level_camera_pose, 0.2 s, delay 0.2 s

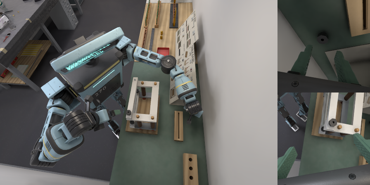R -206 630 261, 19 87 46, 93 -31 20, 110. L 288 983 420, 21 94 26, -77 0 64, 44. Base. Camera 1084, -8 85 52, 100 9 0
R448658315519587546593469520110 L572746355521594526423500564044 B500500500

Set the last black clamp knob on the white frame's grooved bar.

L573747355522594527422500563044
